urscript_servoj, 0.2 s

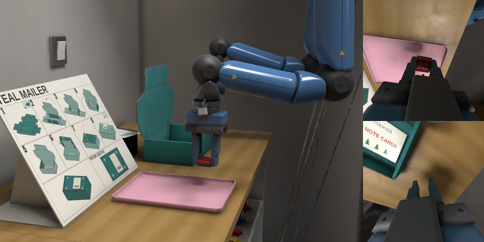R joints -14 -3 112 -3 -99 -27, 438 -139 107, 17 -1 -98, 63 -77 12, 26. L joints 22 -12 115 0 -102 -116, 335 320 72, 0 0 -100, -100 6 0, 36. Torso joints 782. Camera 84 1412 401, 27 -94 -20, -96 -28 0
servoj([-0.2406, -0.0605, 1.9538, -0.0475, -1.7236, -0.4665]) # right
rq_move(185) # right
servoj([0.3822, -0.2176, 2.0018, -0.0057, -1.7865, -2.0175]) # left
rq_move(158) # left
set_torso([0.782])

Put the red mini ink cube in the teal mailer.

servoj([-0.2384, -0.0600, 1.9524, -0.0465, -1.7228, -0.4684]) # right
servoj([0.2118, -0.1845, 2.0250, -0.0062, -1.8435, -1.8476]) # left
rq_move(167) # left
